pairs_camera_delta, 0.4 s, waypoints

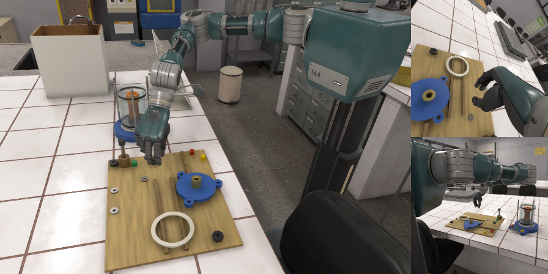R -129 54 808, -4 83 55, -26 52 -81, 22, tips 15 28 124, 24 65 126, 6 65 125, -10 40 66, -21 39 60. Base. Camera 644, 4 -83 -55

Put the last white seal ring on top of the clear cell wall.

position x=+29 y=+72 z=-41 rotation rx=+0.9 ry=-21.0 rz=-13.9 grip=-1 thumb thumb_x=+0 thumb_y=+0 thumb_z=+0 index index_x=+0 index_y=+0 index_z=+0 middle middle_x=+0 middle_y=+0 middle_z=+0 ring ring_x=+0 ring_y=+0 ring_z=+0 little little_x=+0 little_y=+0 little_z=+0 | base forward=+0 left=+0 turn_left=+0.0
